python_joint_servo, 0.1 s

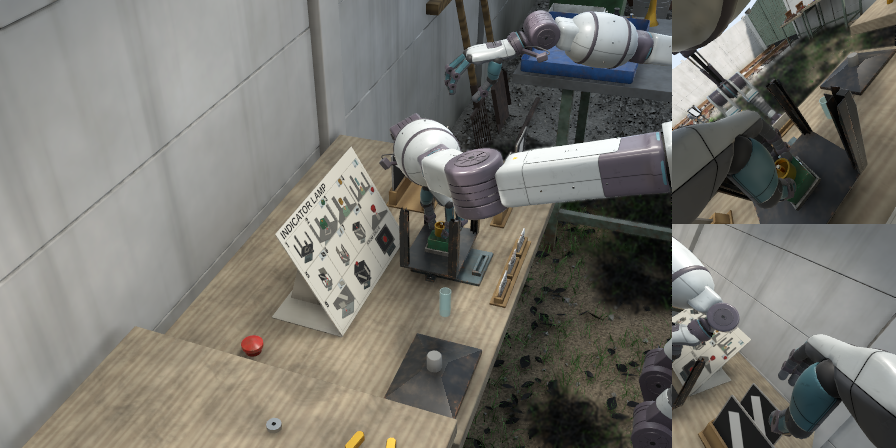R joints 32 64 -13 115 64 -43 7, 693 -355 1096, 38 18 -90, 82 38 43, 53, tips 22 22 153, 33 94 155, 9 95 154. L joints 88 9 -94 64 100 -106 -143, 652 -29 871, -1 -1 -100, 94 -34 0, 26, tips 22 -34 153, 34 -79 155, 9 -80 154. Torso joints 532. Base. Camera 170 1526 2029, 37 -73 -57, -91 -41 -6
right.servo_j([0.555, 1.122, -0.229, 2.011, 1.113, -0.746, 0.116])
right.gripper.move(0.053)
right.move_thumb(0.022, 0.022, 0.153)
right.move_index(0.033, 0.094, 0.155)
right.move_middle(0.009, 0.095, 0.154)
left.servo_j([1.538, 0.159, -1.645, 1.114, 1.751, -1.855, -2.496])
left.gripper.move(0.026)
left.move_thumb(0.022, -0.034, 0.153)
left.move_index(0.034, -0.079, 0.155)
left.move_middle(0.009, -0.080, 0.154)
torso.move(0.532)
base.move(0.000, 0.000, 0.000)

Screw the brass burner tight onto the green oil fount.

right.servo_j([0.554, 1.120, -0.230, 2.010, 1.112, -0.746, 0.116])
right.move_thumb(0.022, 0.021, 0.153)
right.move_index(0.033, 0.095, 0.155)
right.move_middle(0.009, 0.094, 0.154)
left.servo_j([1.570, 0.131, -1.718, 1.144, 1.679, -1.893, -2.703])
left.gripper.move(0.011)
left.move_thumb(0.022, -0.040, 0.152)
left.move_index(0.033, -0.076, 0.154)
left.move_middle(0.009, -0.078, 0.154)
